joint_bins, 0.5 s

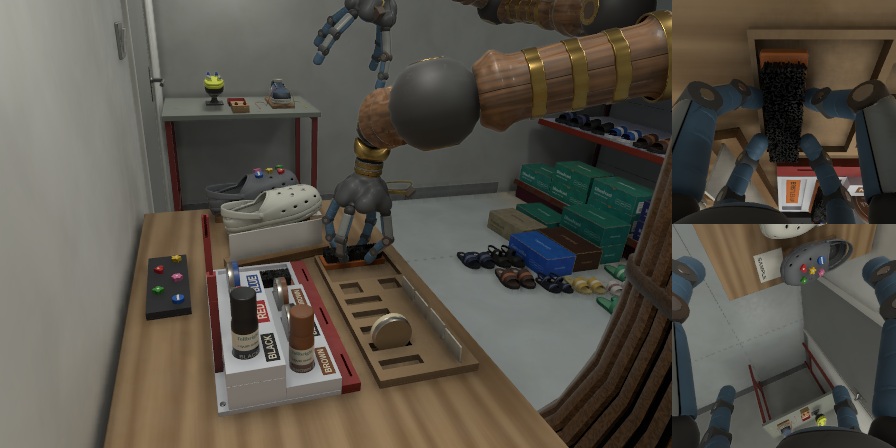R joints 83 90 -71 127 79 -96 83, 591 -475 415, 37 -17 -91, 67 -63 39, 195, tips 0 -110 179, 109 0 179, 0 109 179, -109 0 179. L joints -1 77 -104 88 69 -77 64, 576 -203 37, 13 3 -99, -86 50 -10, 60, tips 0 40 180, 40 0 179, 0 -40 179, -40 0 179. Torso joints 368. Camera 646 774 531, -3 -91 -40, -100 2 3

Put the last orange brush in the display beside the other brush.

128 128 128 128 128 128 128 255 128 128 128 128 128 128 128 128 128 128 128 128 128 128 128 128 128 128 128 47 128 117 122 112 129 121 127 145 121 144 128 121 128
